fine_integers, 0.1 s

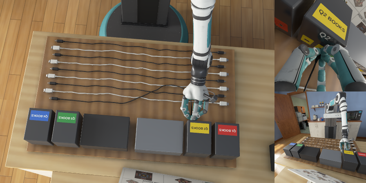R 727 238 71, 78 -3 -63, -23 -95 -24, 9, tips 0 -11 144, 11 -4 144, 5 8 143, -6 16 146, -14 -8 146. Base. Camera 1075 31 1412, -31 -2 -95, -7 100 0
72658,23771,7070,-26926,4687,-12978,893,0,-1095,14411,1114,-380,14352,536,805,14254,-557,1581,14596,-1370,-825,14558,0,0,0

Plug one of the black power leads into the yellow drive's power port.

72838,23750,7386,-26462,4493,-13682,852,0,-1015,14333,1034,-319,14276,538,803,14207,-513,1520,14473,-1260,-767,14470,-17,-20,1
